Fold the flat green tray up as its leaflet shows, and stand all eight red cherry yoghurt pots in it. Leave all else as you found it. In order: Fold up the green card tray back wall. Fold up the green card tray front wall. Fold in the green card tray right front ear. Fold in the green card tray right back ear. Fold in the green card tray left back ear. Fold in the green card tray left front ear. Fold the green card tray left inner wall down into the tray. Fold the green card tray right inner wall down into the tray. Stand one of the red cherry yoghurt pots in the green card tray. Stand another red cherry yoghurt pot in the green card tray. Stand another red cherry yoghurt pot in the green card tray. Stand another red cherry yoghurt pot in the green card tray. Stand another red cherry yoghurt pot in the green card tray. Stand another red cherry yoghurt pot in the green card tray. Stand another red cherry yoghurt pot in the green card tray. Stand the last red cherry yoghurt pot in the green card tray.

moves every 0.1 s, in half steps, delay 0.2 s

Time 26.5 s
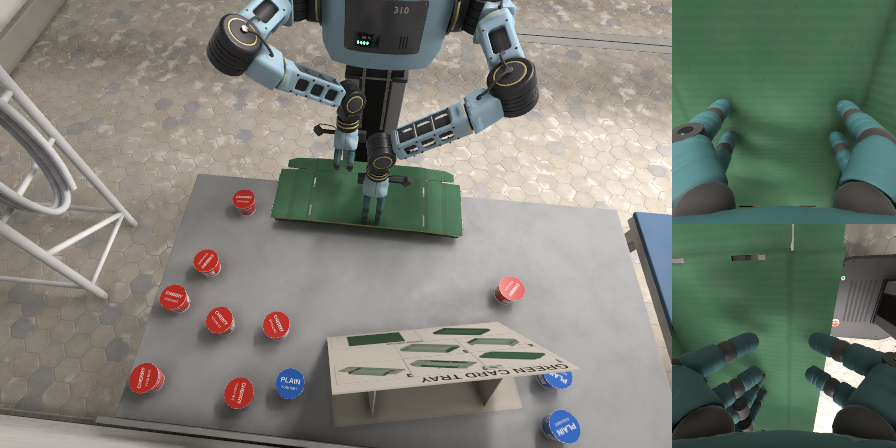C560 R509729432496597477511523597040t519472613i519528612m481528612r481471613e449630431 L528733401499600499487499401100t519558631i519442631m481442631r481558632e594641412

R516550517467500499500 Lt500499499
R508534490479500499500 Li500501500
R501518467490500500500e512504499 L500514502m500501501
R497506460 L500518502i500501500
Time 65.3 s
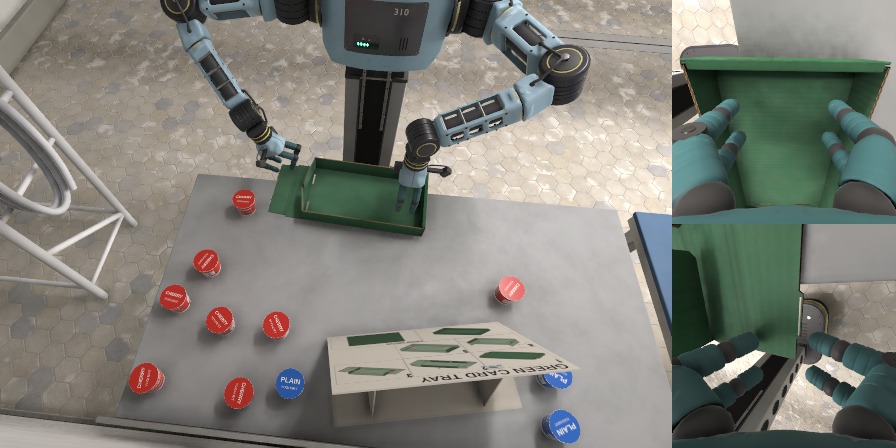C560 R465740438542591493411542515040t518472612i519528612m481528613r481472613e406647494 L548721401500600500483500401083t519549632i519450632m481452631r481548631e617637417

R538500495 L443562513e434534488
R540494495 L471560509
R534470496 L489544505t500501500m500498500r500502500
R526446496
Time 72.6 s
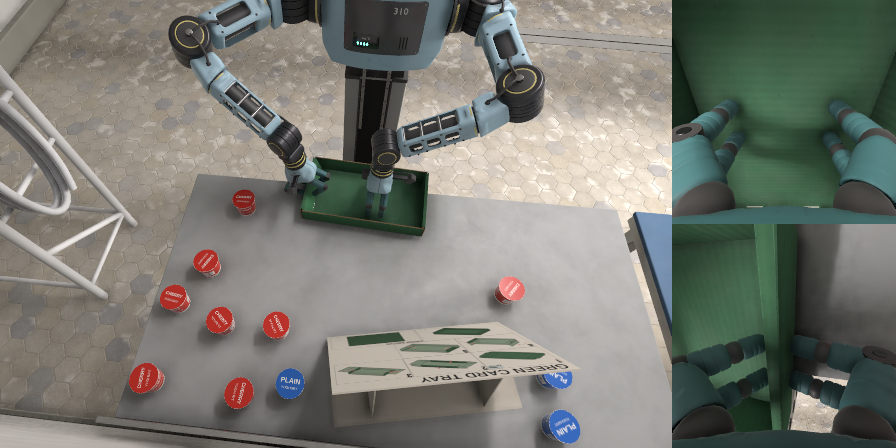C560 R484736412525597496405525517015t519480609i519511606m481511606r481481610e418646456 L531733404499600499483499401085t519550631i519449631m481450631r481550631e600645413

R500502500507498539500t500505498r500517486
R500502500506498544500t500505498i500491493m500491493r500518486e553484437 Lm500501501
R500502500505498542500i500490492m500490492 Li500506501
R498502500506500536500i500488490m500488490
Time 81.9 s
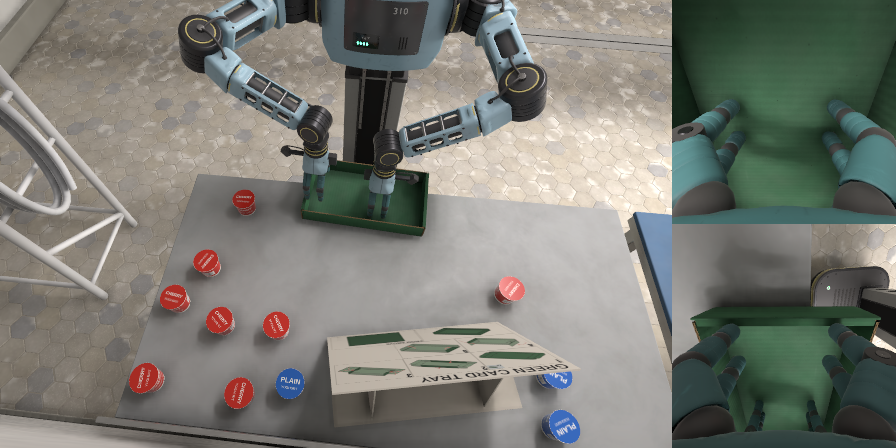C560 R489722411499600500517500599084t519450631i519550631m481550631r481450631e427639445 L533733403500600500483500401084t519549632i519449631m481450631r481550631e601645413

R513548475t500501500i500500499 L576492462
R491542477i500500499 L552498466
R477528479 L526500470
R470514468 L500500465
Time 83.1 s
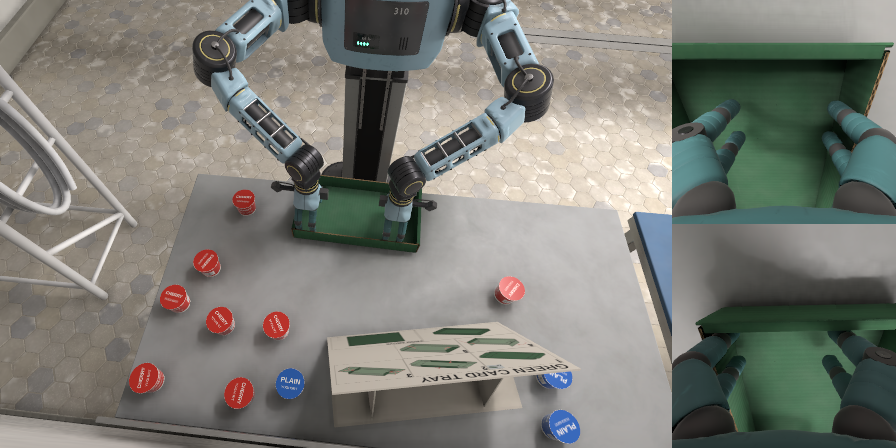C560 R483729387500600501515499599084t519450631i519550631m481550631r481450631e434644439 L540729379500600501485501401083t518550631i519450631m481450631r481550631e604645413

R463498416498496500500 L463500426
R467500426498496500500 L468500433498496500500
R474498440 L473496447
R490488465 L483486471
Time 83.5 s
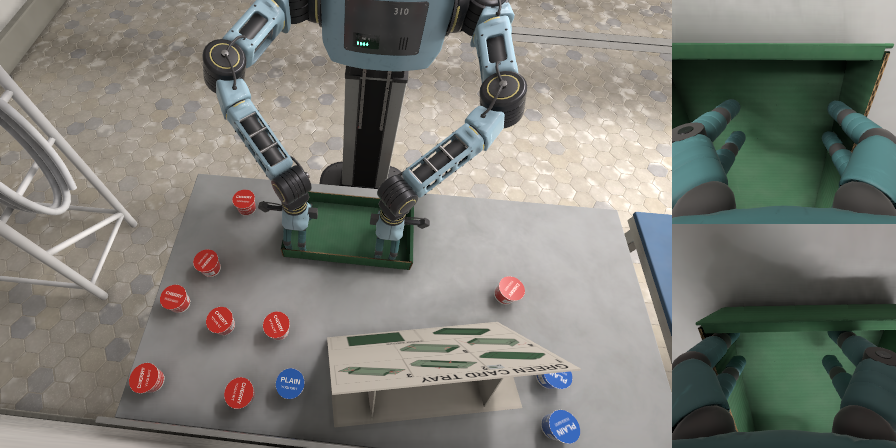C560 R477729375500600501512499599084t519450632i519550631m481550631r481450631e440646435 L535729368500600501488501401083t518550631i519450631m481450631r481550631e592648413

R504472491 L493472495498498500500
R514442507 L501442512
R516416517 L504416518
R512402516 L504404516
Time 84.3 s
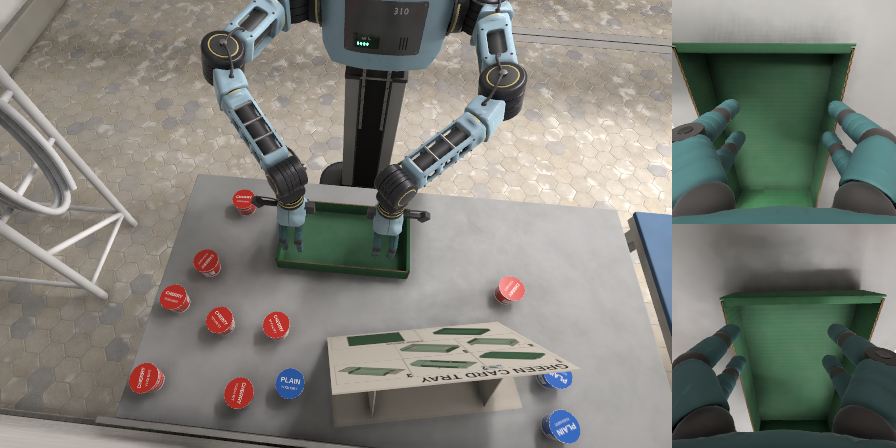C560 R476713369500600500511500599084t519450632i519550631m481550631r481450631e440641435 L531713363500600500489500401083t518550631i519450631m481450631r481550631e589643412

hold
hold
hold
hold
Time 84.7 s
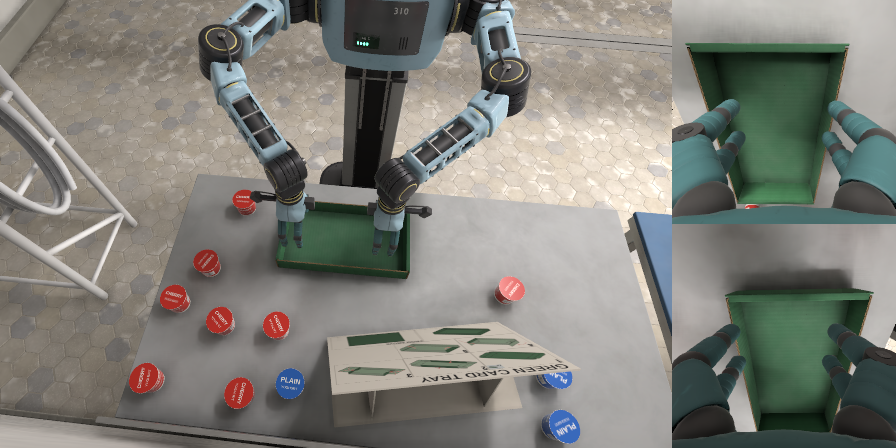C560 R476710369500600500511500599084t519450632i519550631m481550631r481450631e440637435 L531710364500600500489500401083t518550631i519450631m481450631r481550631e589640412

hold
hold
R499500504 L503498503
hold
R499498506
R501498504
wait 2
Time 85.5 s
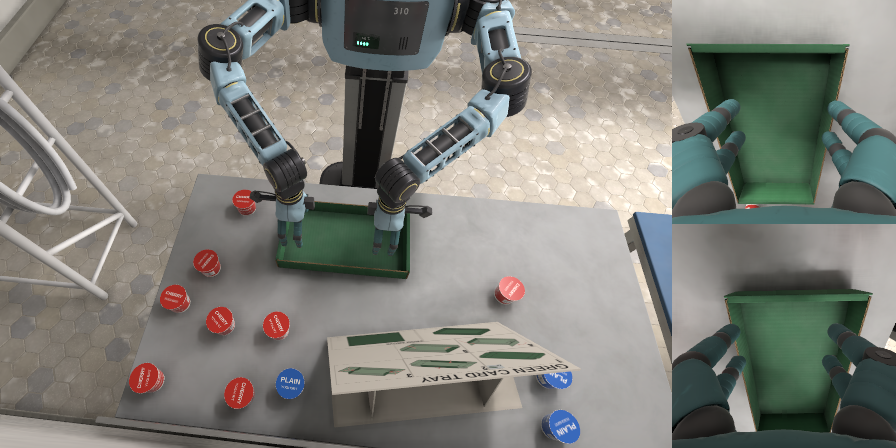C560 R476710370500600500511500599084t519450632i519550631m481550631r481450631e440637435 L532710364500600500489500401083t518550631i519450631m481450631r481550631e589639412

Lt500501500i500499500m500499500r500501500
Lt500504501i500496501m500496501r500504500
Lt500510501i500491501m500490501r500509500
Lt500513500i500487500m500487500r500513500
Lt500512499i500488499m500488499r500513499
Li500492499
hold
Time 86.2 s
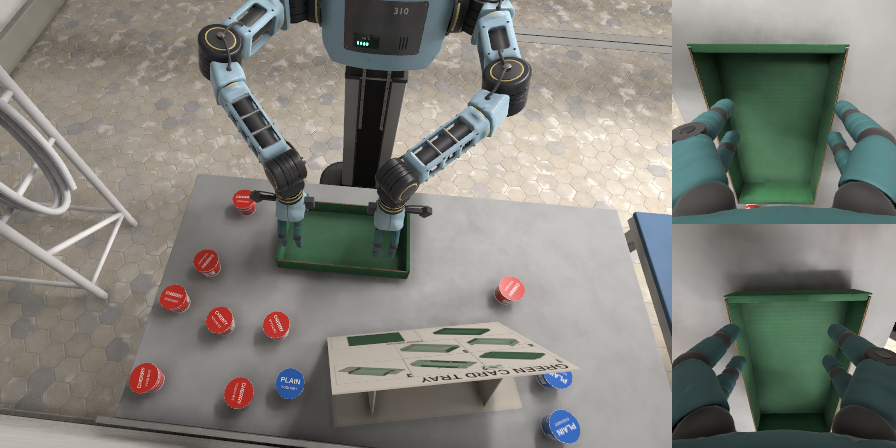C560 R476710370500600500511500599084t519450632i519550631m481550631r481450631e440637435 L532710364500600500489500401096t518557632i519444632m481444632r481555632e589639412

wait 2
Rt500499500i500501501m500501500
Rt500496500i500504501m500504500r500496500
Rt500491500i500509501m500510500r500490500
Rt500487500i500513500m500514500r500486500
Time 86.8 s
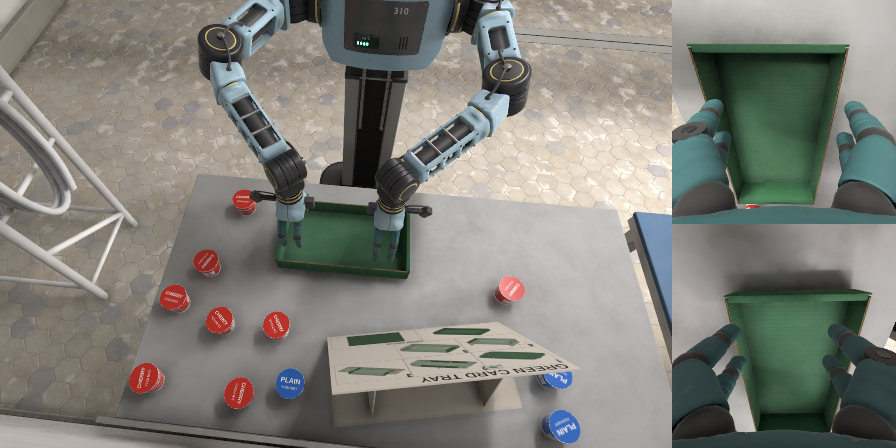C560 R476710370500600500511500599084t519450632i519550631m481550631r481450631e440637435 L532710364500600500489500401112t518566631i519434631m481434631r481566631e589639412

Rt500488499i500512499m500513499r500487499
hold
Ri500504500
Rt500499500i500502500r500499500
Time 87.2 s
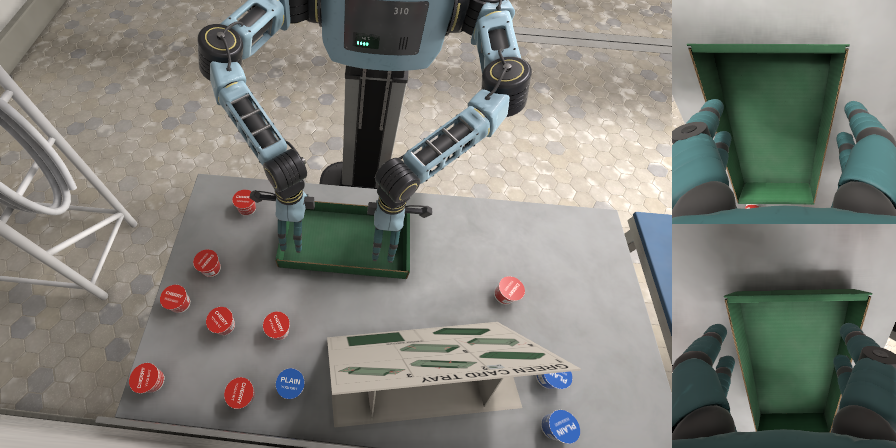C560 R476710370500600500511500599109t519437631i519562631m481562631r481437631e440637435 L532710364500600500489500401112t518566631i519434631m481434631r481566631e589639412

Rm500501500
R495498507t500511500i500490500m500490500r500511500 L508498506t501489500i500510500m500510500r500489500
R483500516t500513500i500488500m500487500r500513500 L517498513t501487500i500513500m500513500r500487500
R465500528t500512500i500488500m500488500r500512500 L534496523t500488500i500512500m500512500r500488500
R443502546500498500500t500511500i500489500m500489500r500511500 L553492535t500488500i500511500m500512500r500488500
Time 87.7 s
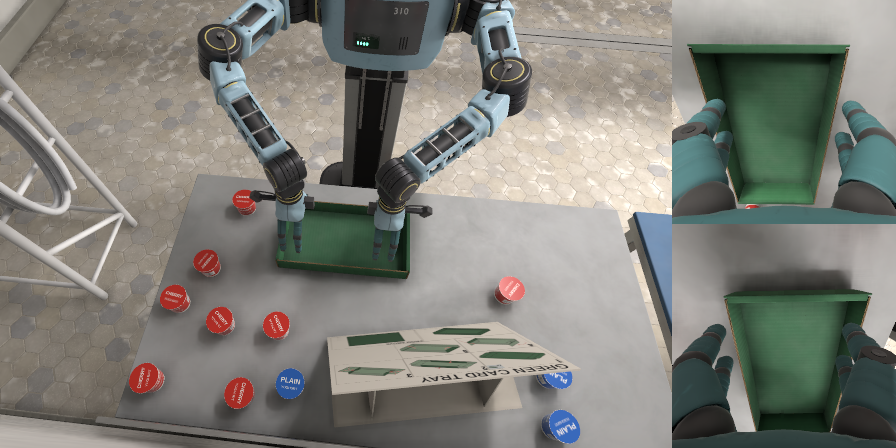C560 R476710370500600500511500599106t519440631i519562631m481562631r481439631e440637435 L532710364500600500489500401106t519560631i519438631m481439631r481561631e590639412

R423502560t500512500i500489500m500488500r500512500 L570490546t500487500i500512500m500512500r500488500
R408502572t500511500i500489500m500488500r500512500 L584488555t500489500i500512500m500512500r500488500
R399502578t500504500i500490500m500495500r500504500 L594486561500502500500t500495500i500504500m500505500r500495500
R395504581t500503500i500496500m500495500r500504500 L601486565t500497500i500504500m500505500r500495500
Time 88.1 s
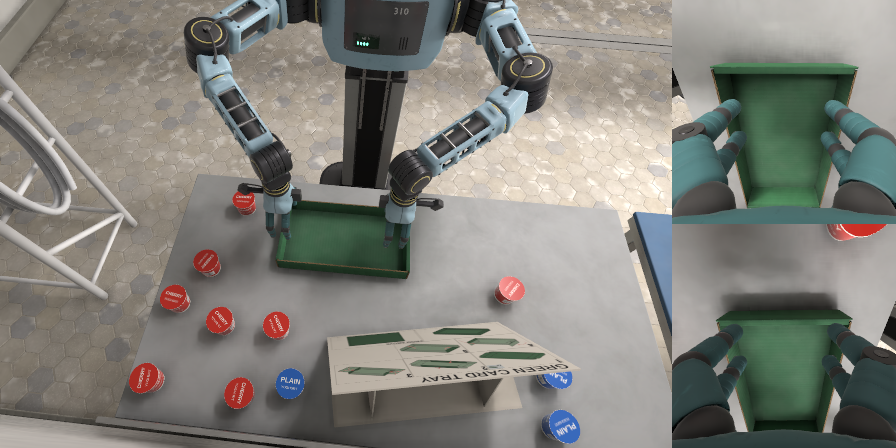C560 R469711375500600500511500599081t519453631i519550631m481549631r481451631e432637440 L538709368500600500489500401080t519547631i519451631m481451631r481549631e599637413

R395504581t499500500i500501500m500499500r500501500 L601486565t500497500i500503500
R401504578t500505500i500495500m500492500r500508500 L596488562t500493500i500511500m500510500r500489500
R410502572t500501500i500498500m500498500r500502500 L584488555t500499500i500501500m500501500r500498500
R425502560t500505500i500492500m500493500r500507500 L569492544t500502500i500501500
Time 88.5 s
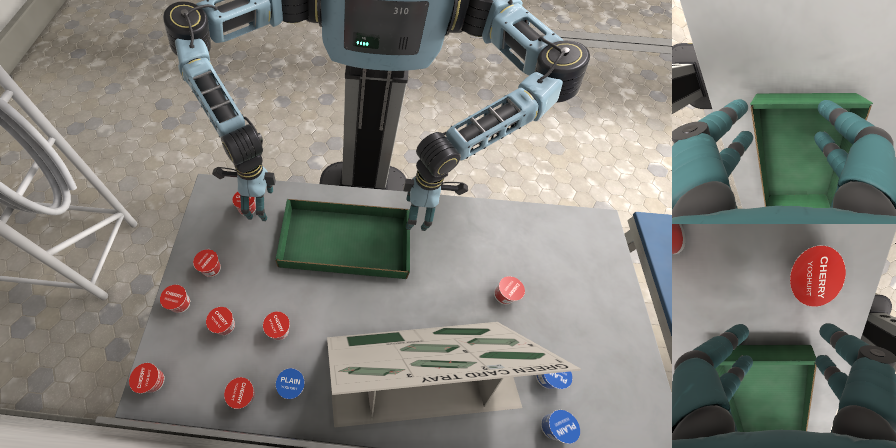C560 R453711387500600499510500599068t519459631i519542631m481542631r481458631e419637454 L553707377500600499489499401067t519540631i519457631m481459631r481541631e616634417

R444502543t500499500i500500499m500501500r500499500 L550494532t500503500i500498500m500497500
R467502526i500501500 L531498520r500502500
hold
Lr500501500
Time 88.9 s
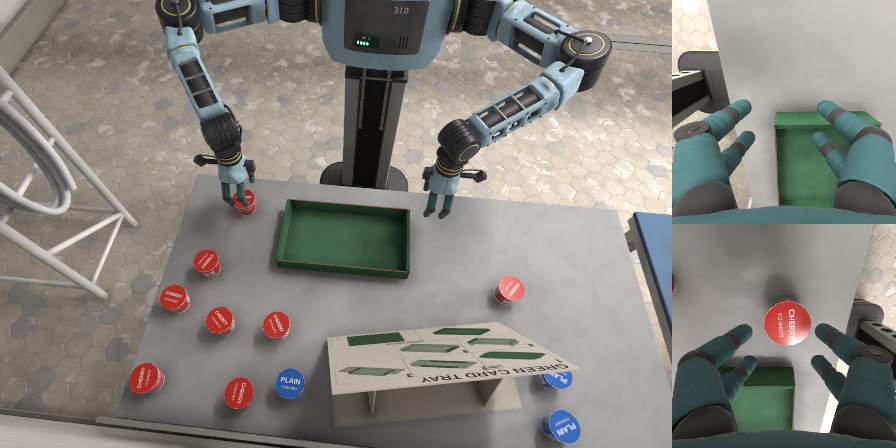C560 R439712397500600500510500599060t518461631i519538631m481538631r481462631e412638466 L565706385499600499489499401062t519540631i519461631m481460631r481539631e628633423

hold
hold
R502512502
R502528502
R502548502
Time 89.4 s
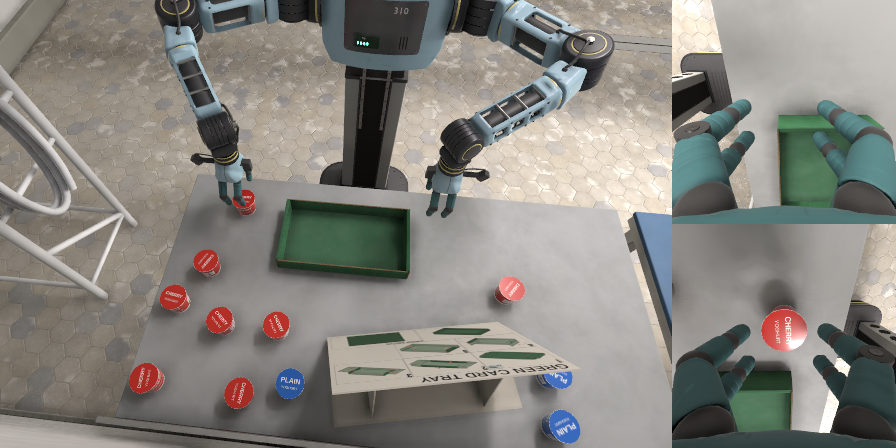C560 R438712398500600500510500599064t518460631i519540631m481540631r481460631e411638468 L566706385500600500488500401063t519540631i519461631m481460631r481539631e630633424

R500558502t500504500i500496500m500497500r500504500
R500558502498500500500t500503500i500495500m500495500r500505500
R501552504t500503500i500496500m500497500r500503500
R501536504t500503499i500496499m500495499r500505499
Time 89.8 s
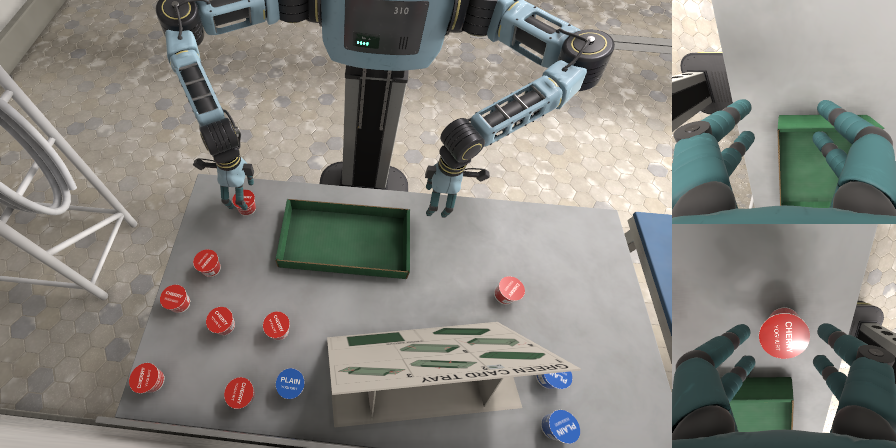C560 R438717398500600500510500599064t518460631i519540631m481540631r481460631e412640466 L566706385500600500488500401063t519540631i519461631m481460631r481540631e630633424

Rt500501500i500499500m500499500r500500499
hold
R502500502t500505500i500495500m500495500r500505500
Rt500505500m500495500r500505501
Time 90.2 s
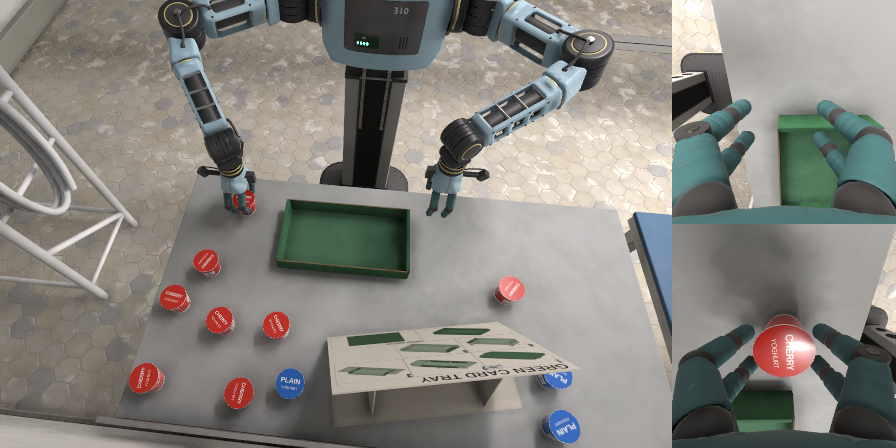C560 R438725398500600500510500599054t518464631i519535631m481535631r481466631e412642465 L566706385500600500488500401063t519540631i519461631m481460631r481540631e630633424

Rt500505500m500495500
Rt500505500i500495500m500495500r500505500
Rt500505500i500495500m500501500r500501500
Rt500505500i500495500m500501500
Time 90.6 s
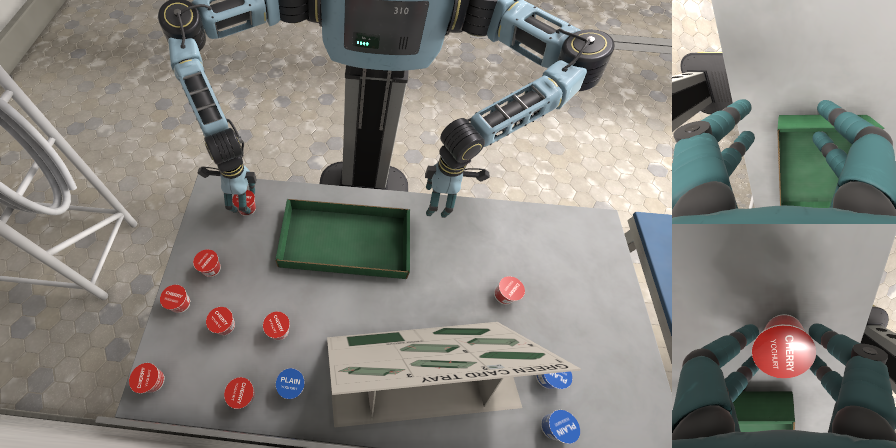C560 R438725398500600500510500599046t518469631i519531631m481532631r481469631e412642465 L566706385500600500488500401063t519540631i519461631m481460631r481540631e630633424

Rt500501499i500497499m500496499r500504499
Rt500504499i500492498m500489498r500510498
R500494502t500505499i500490498m500486498r500512498
R500476502i500491498m500488498
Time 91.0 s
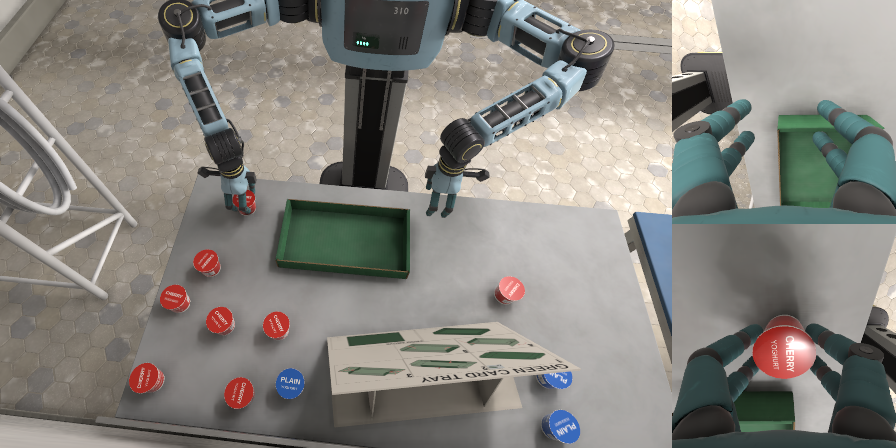C560 R438725398500600500510500599040t518472631i519528631m481531631r481469631e412642465 L566706385500600500488500401063t519540631i519461631m481460631r481540631e630633424

R500454502
R503426503i500494499m500490498e496476511
R503406503e496470511
R502408502 Le496494499
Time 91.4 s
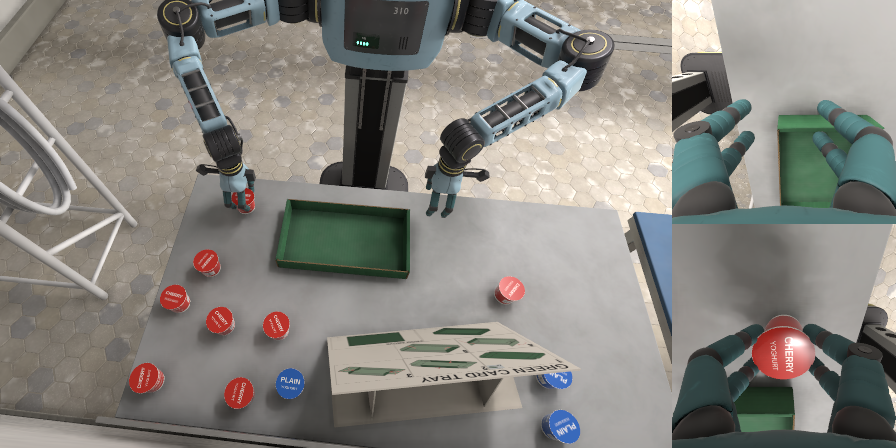C560 R438721398500600500510500599036t519474631i519526631m481529631r481470631e412641466 L566706385500600500488500401063t519540631i519461631m481460631r481540631e630633424

R500424502
R500452502
hold
hold
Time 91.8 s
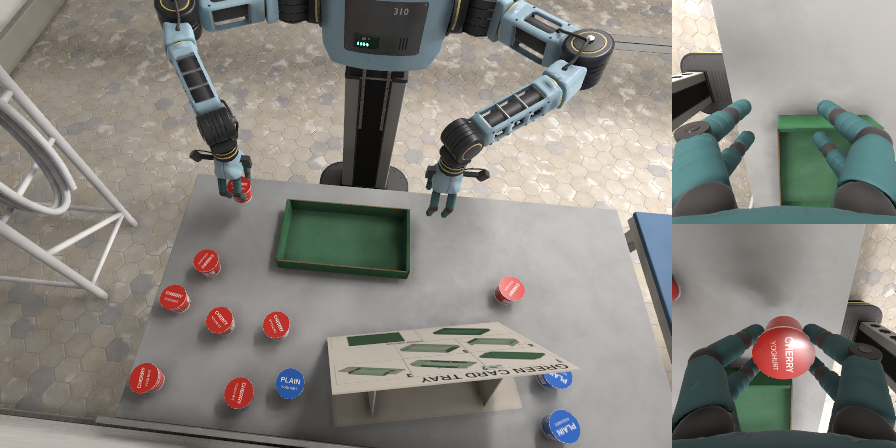C560 R438708398500600499510501599036t519474631i519526631m481529631r481470631e411637468 L566706385500600500488500401063t519540631i519461631m481460631r481540631e630633424

hold
R502496502
hold
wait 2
R521498495
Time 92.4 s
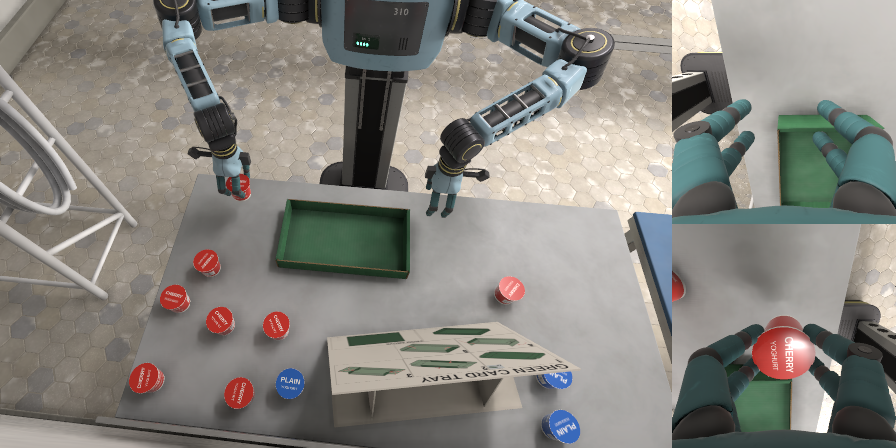C560 R438706398500600500510500599036t519474631i519526631m481529631r481470631e411636469 L566706385500600500488500401063t519540631i519461631m481460631r481540631e630632424

R542498488
R579496478
R605494468
R628494461
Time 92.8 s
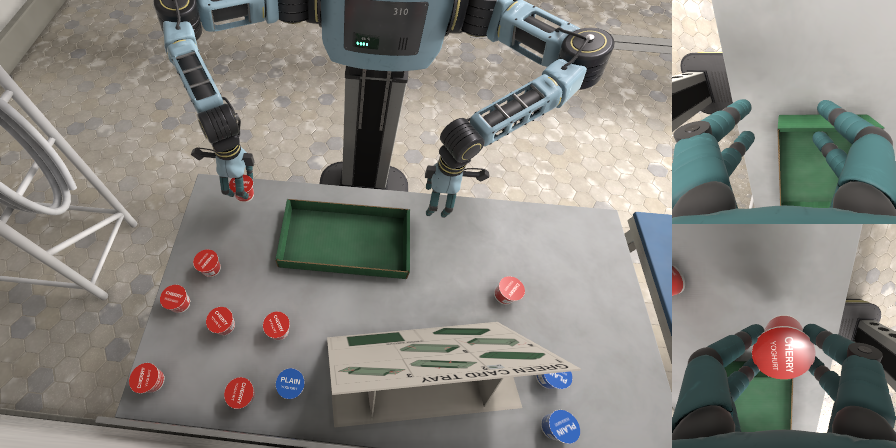C560 R441706397500600500510500599036t519474631i519526631m481529631r481470631e412636467 L566706385500600500488500401063t519540631i519461631m481460631r481540631e630632424

R640496458
R644496457e573486406
R641502460
R618530467
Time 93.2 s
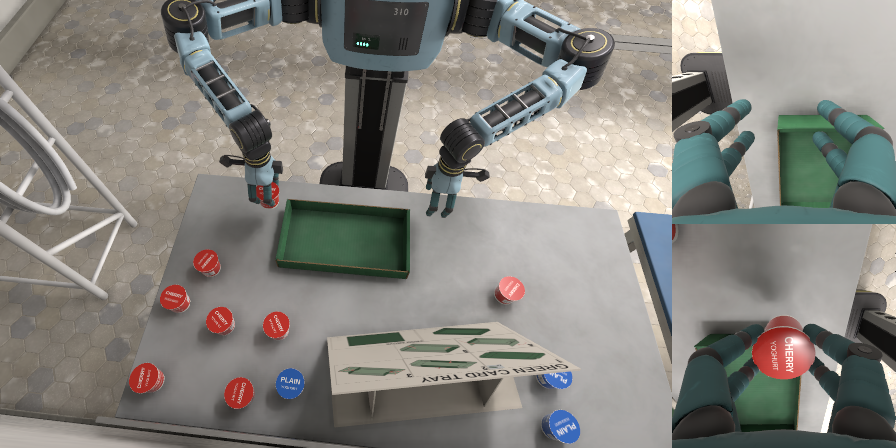C560 R460706390499600500510500599036t519474631i519526631m481529631r481470631e418635456 L566706385500600500488500401063t519540631i519461631m481460631r481540631e630632424

R589560476
R552582486
R525588494
R508576500
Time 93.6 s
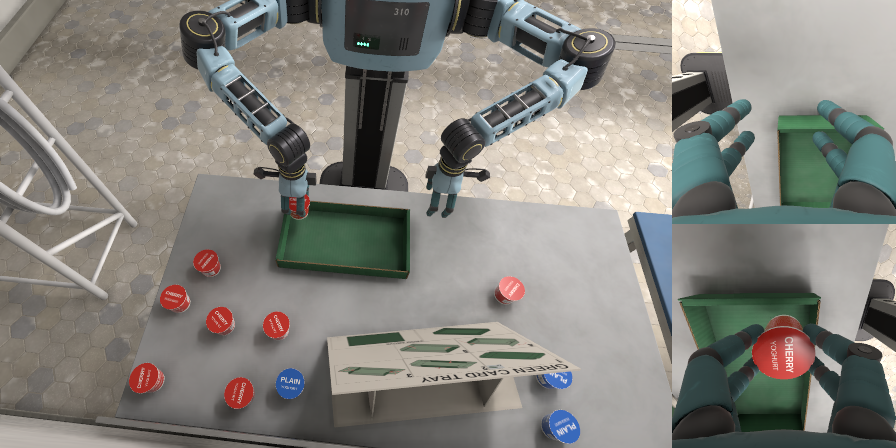C560 R478711385499600500510500599036t519474631i519526631m481529631r481470631e430635443 L566706385500600500488500401063t519540631i519461631m481460631r481540631e630632424

R500560502t500503500i500495499m500493499r500508499
R498536502t500501500i500498500m500498500r500503500
R498520502t500499500i500501500m500501500r500499500
Rt500497500i500503500m500503500r500497500
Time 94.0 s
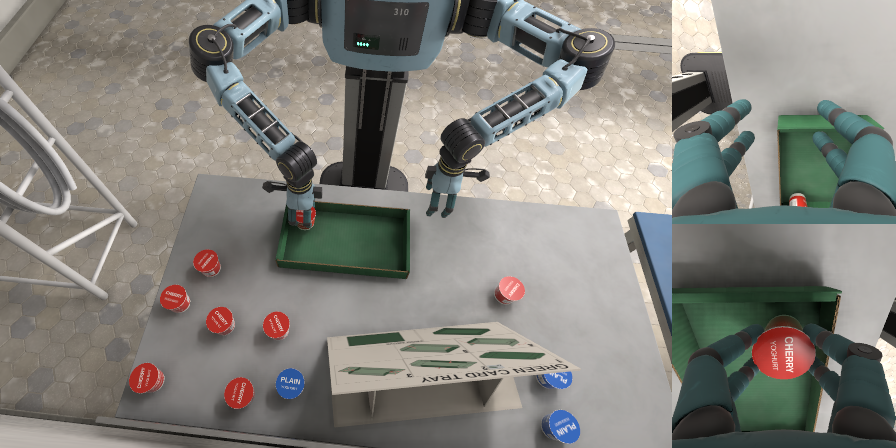C560 R480723384500600500510500599036t519474631i519526631m481529631r481470631e433641439 L566706385500600500488500401063t519540631i519461631m481460631r481540631e630632424

Rt500495500i500505500m500505500r500495500
Rt500490500i500511500m500509500r500491500 L500498502
Ri500509500m500506500r500494500
Rt500495500i500506500m500503500r500498500
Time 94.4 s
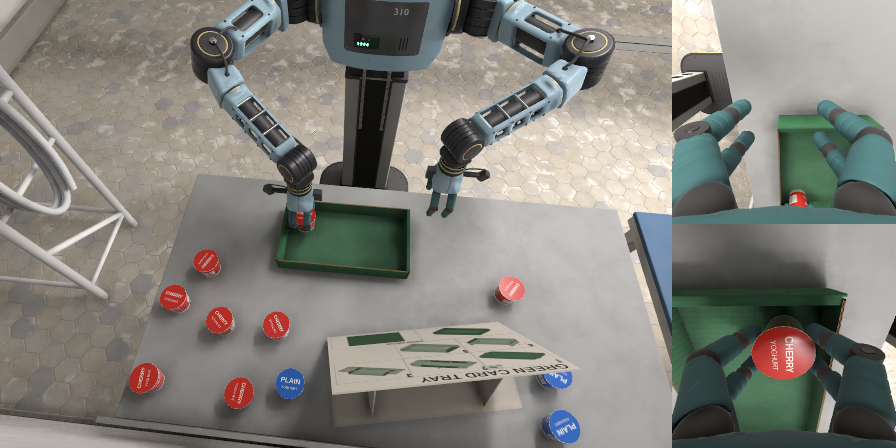C560 R480724384500600500510500599044t519470631i519530631m481533631r481467631e433642439 L566706385500600500488500401063t519540631i519461631m481460631r481540631e630632424

hold
Rm500499500
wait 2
R501484504 L518500496500502500500
R499466504 L536502486500504500500
R495442505 L566506473500508500500
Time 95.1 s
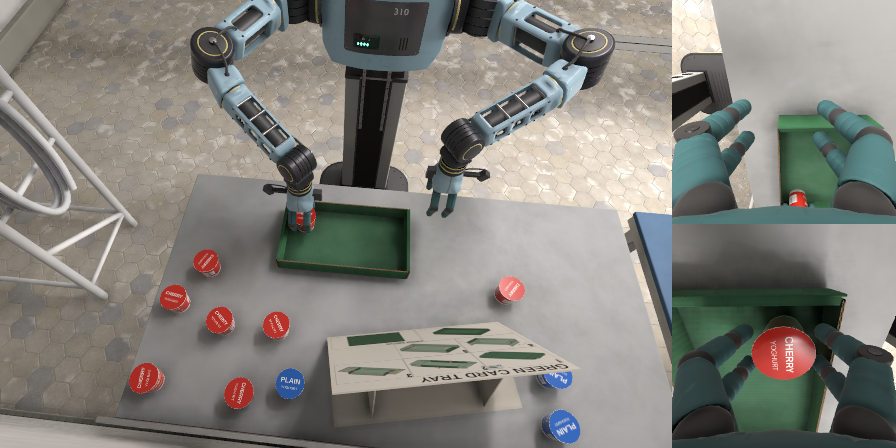C560 R480724384500600500510500599058t519463631i519537631m481537631r481463631e433642439 L566706385500600500488500401063t519540631i519461631m481460631r481540631e630632424

R488426509t500497500i500503500m500503500r500497500 L592508461498510500500
R461432519500504500500 L610510452498512500500
R436446533500510500500 L621510448498514500500
R410470545500516500500 L627510445500514498500
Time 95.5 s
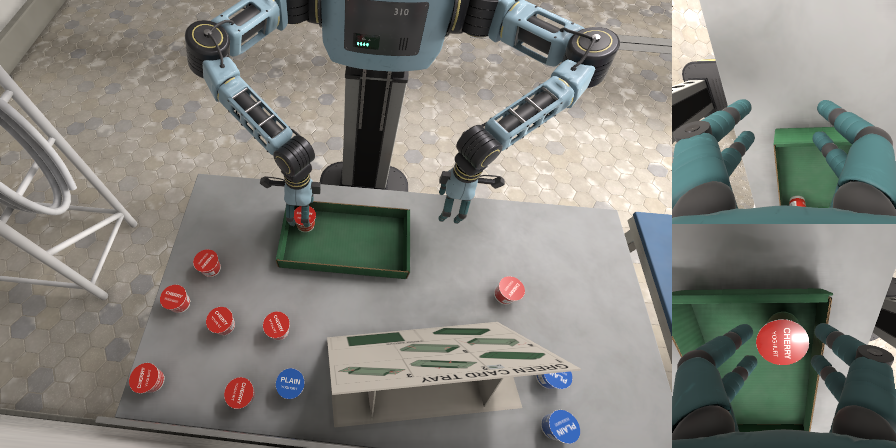C560 R479716385500600499510501599060t519462631i519538631m481538631r481462631e432639441 L576707381499600500484500401063t519540631i519461631m481460631r481540631e634633427

R395486553502518500500 L627510445500514498500
R387496554502520500500e438498578 L629510444500514498500
R387500554502520500500e442500581 L629510444498514498500
R387502554500520500500e448500586 L631510444498514498500
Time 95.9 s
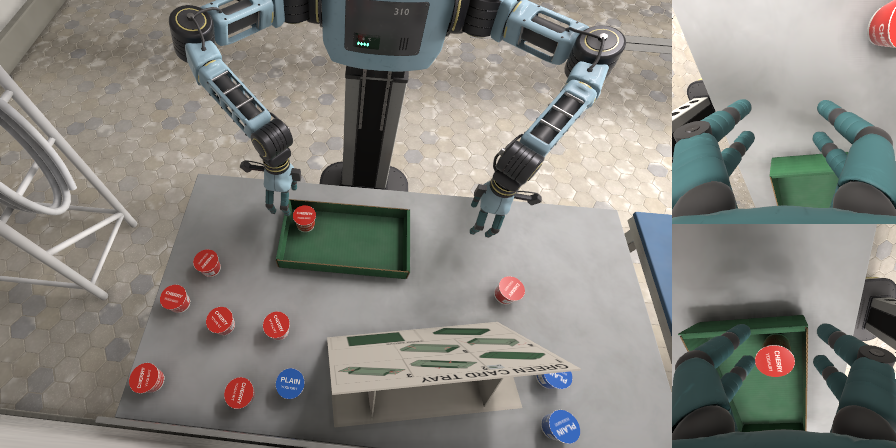C560 R466711391500600499518501598063t519460631i519540631m481540631r481460631e422636450 L595708372499600500477500403063t519540631i519461631m481460631r481540631e640636432

R388504556500520502500 L629512444498514498500e497510497
R393502553500518502500 L625512445498514498500
R400502549502516502500 L617508447498514498500
R417502541502514500500 L600506455498512498500
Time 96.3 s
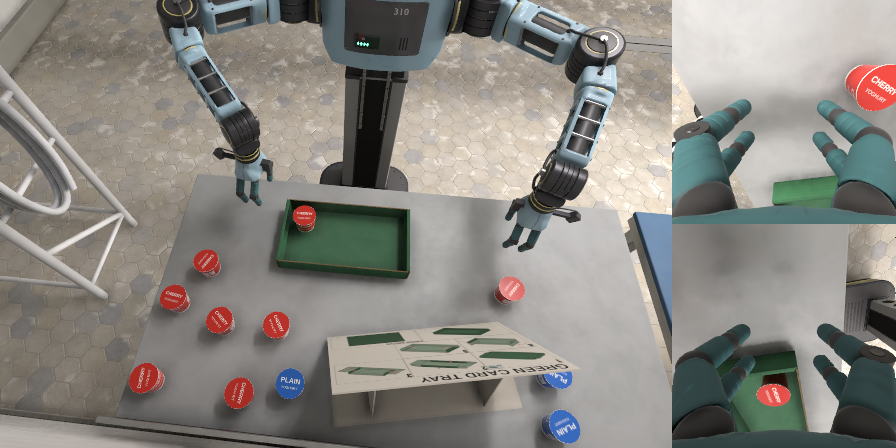C560 R450711398500600499527501596063t519460631i519540631m481540631r481460631e413637463 L613710364499600500471500404063t519540631i519461631m481460631r481540631e642638434

R436502533500512500500 L578506466498510498500
R460500521 L548504479
R480500513500504502500
hold
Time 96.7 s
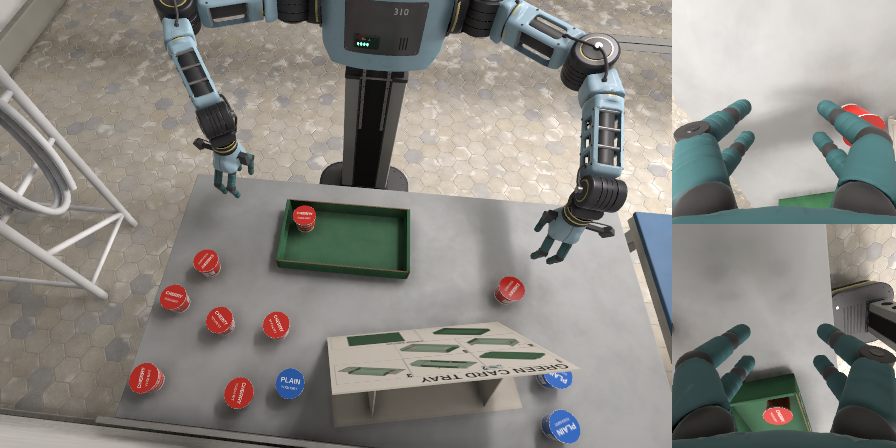C560 R435712405500600499536500593063t519460631i519540631m481540631r481460631e409638475 L631712356499600500464500407063t519540631i519461631m481460631r481540631e639640431

hold
L500498502
hold
hold
hold
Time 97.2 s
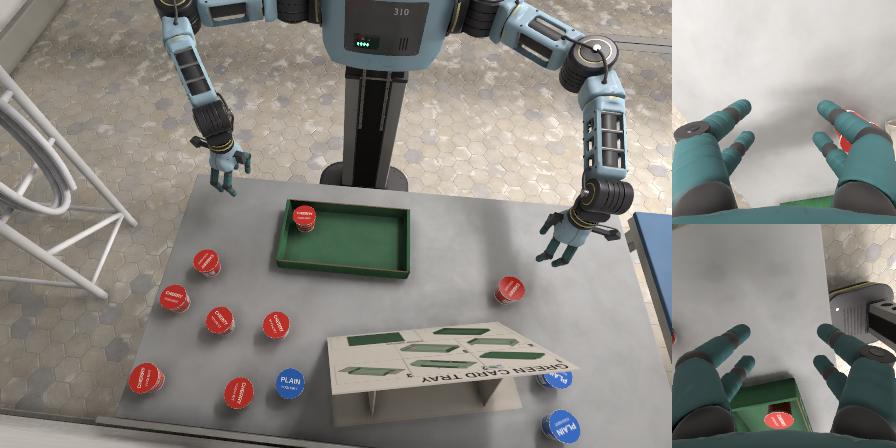C560 R434712406500600500537500593063t519460631i519540631m481540631r481460631e408639477 L633712355500600499463499407063t519540631i519461631m481460631r481540631e638640431

hold
L498498502
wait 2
B502498501
B507492505
B515484510
B523475516
B530467521
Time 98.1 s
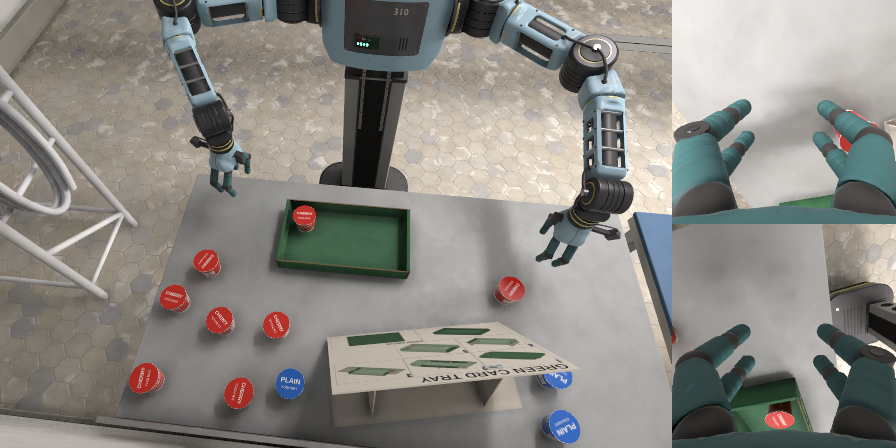C560 R434712406499600500537501593063t519460631i519540631m481540631r481460631e407639475 L633712355500600499463499407063t519540631i519461631m481460631r481540631e638640430

B536460526
B542456529
B546452531
R500498502 B547450533
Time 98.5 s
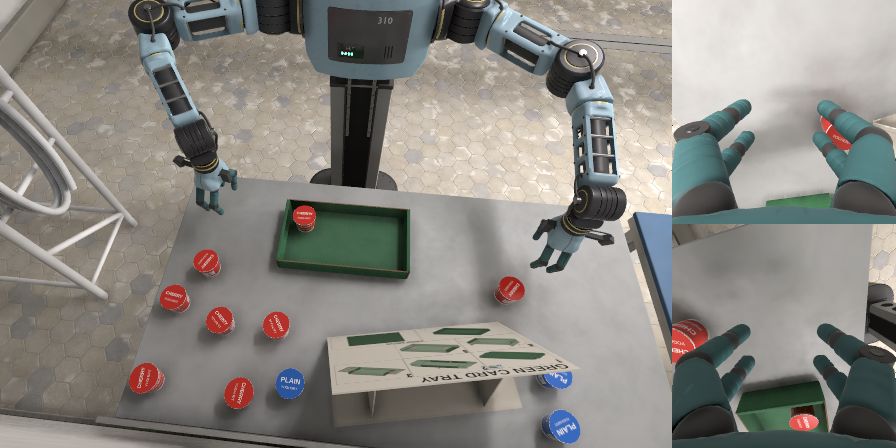C560 R425712389500600500531500595063t519460631i519540631m481540631r481460631e395639457 L627712350500600499469499405063t519540631i519461631m481460631r481540631e628640426

B548449534
B547451533
B545453531
B540457528
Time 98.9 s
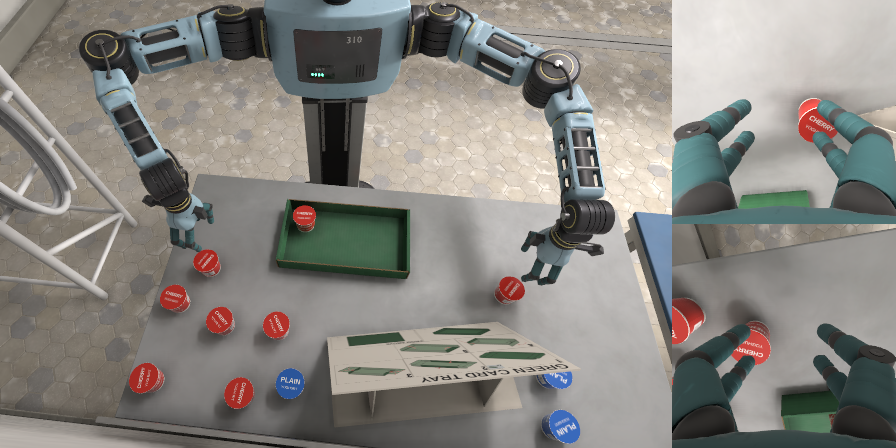C560 R416712366500600500523500597063t519460631i519540631m481540631r481460631e378639428 L620712343500600499477499403063t519540631i519461631m481460631r481540631e613640418

B535462525
B529469520
B522476515
B514484510
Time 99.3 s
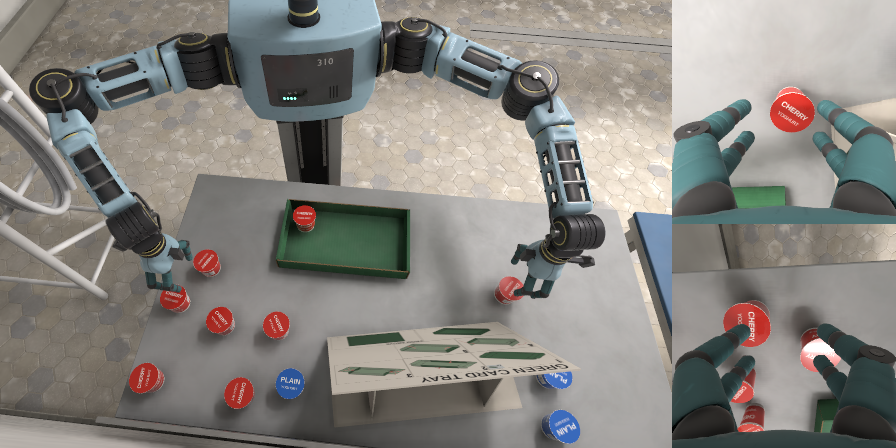C560 R406712337500600500514500599063t519460631i519540631m481540631r481460631e366639400 L612712334500600499486499401063t519540631i519461631m481460631r481540631e600640410

hold
hold
hold
hold
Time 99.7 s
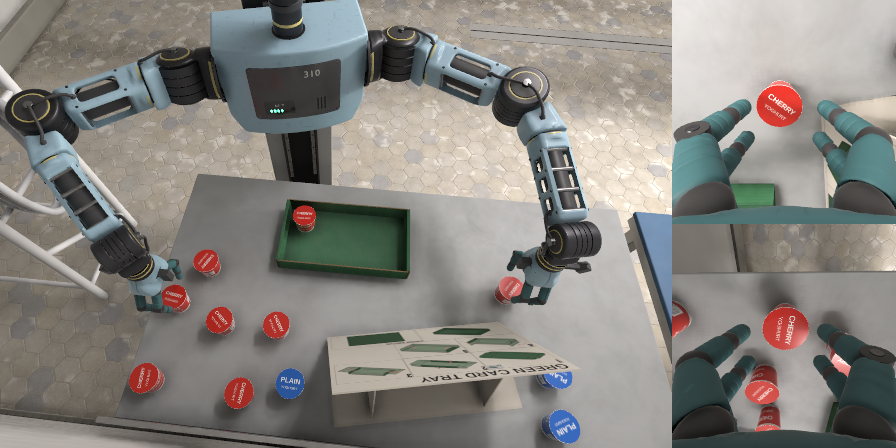C560 R404712327500600500511500599063t519460631i519540631m481540631r481460631e361639389 L609712331500600499489499401063t519540631i519461631m481460631r481540631e596640406

hold
hold
hold
hold
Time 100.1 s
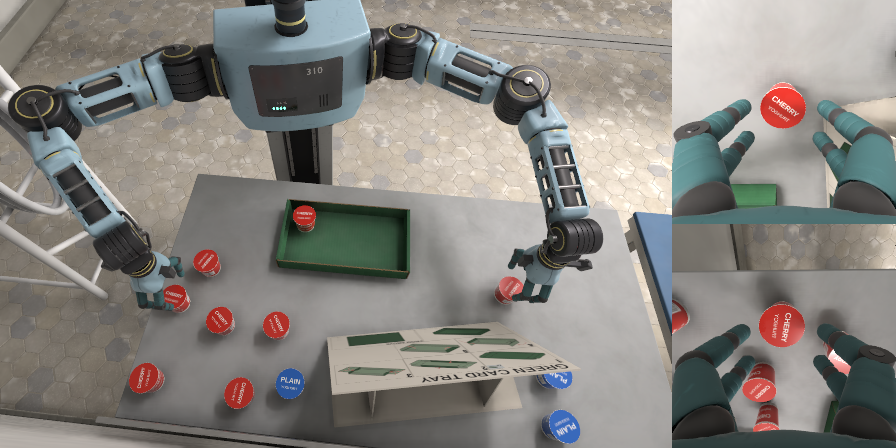C560 R405712328500600500511501599063t519460631i519540631m481540631r481460631e361639389 L610712332500600499489499401063t519540631i519461631m481460631r481540631e596640406

hold
hold
hold
hold
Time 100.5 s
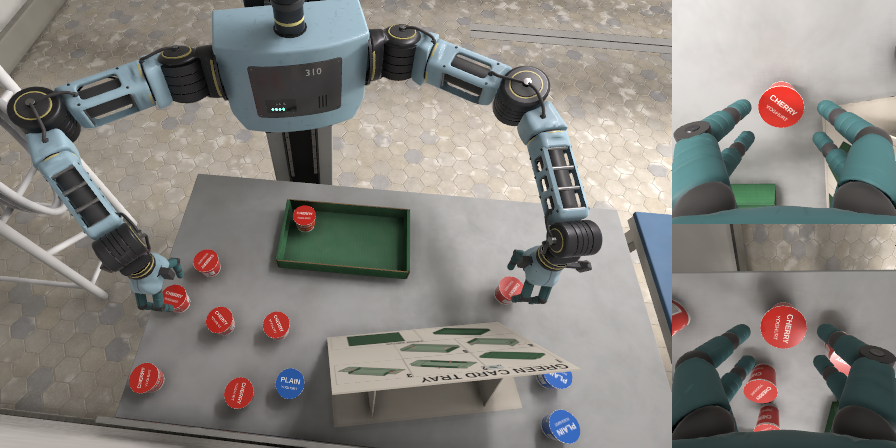C560 R404712328500600500511500599063t519460631i519540631m481540631r481460631e361639389 L610712332500600499489499401063t519540631i519461631m481460631r481540631e596640406

hold
hold
R498514502 L498512506
R494530502 L494528508502500500500
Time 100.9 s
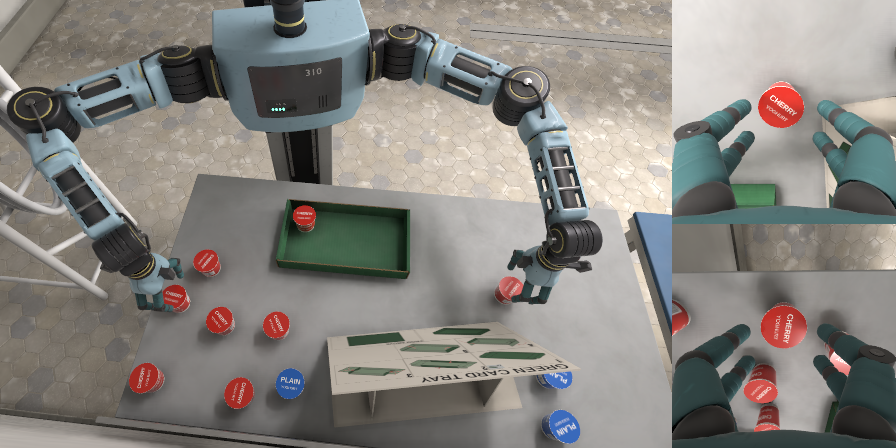C560 R405712328500600500511500599063t519460631i519540631m481540631r481460631e361639389 L610712332500600499489499401063t519540631i519461631m481460631r481540631e596640406

R494548502 L494548508
R494558502t500504500i500496500m500496500r500504500 L494558506t500496500i500503500m500504500r500497500
R496558502i500494500m500495500r500505500 L496560506i500505500m500505500r500494500
R498552502i500497500m500497500r500503500 L498552504t500497500i500503500m500503500r500497500
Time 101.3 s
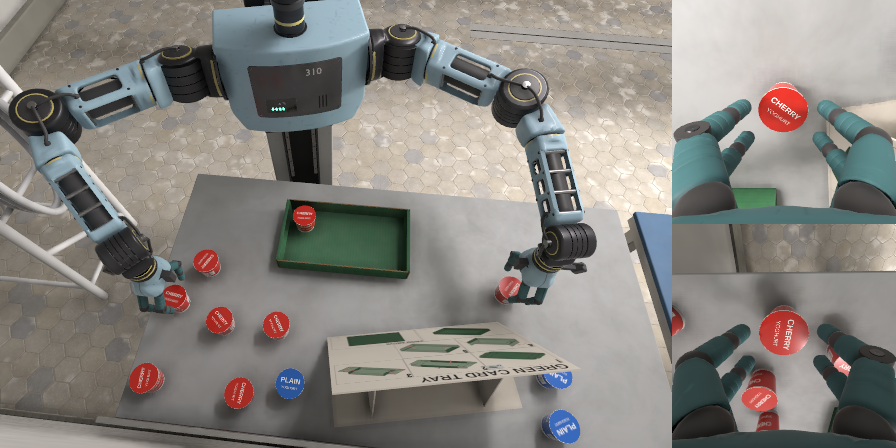C560 R404717328500600500511500599063t519460631i519540631m481540631r481460631e362639389 L609716332500600500489500401062t519540631i519461631m481460631r481540631e595641406

R500536504t500503500i500495500m500495500r500505500 L500536504t500497500i500505500m500505500r500495500
Rt500501500i500501500m500499500r500500499 Lt500499500i500500499m500501500r500501500
Ri500501500 Lt500501500r500501500
Rt500505500i500495500m500495500r500505500 Lt500495500i500505500m500505500r500495500
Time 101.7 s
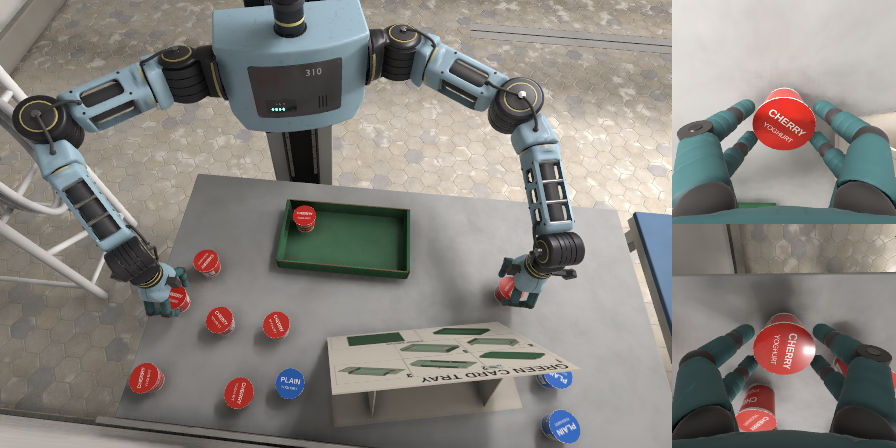C560 R404724328500600500511500599054t519465631i519535631m481535631r481465631e363641387 L609724333500600500489500401054t519535631i519465631m481465631r481535631e594645404

Ri500495500r500505500 Li500505500r500495500
Rt500505500m500495500 Lr500495500
Rt500505500i500495500m500495500r500505500 Lt500495500i500505500m500505500r500495500
Rt500505500i500495500m500495500r500505500 Lt500495500i500505500m500505500r500495500
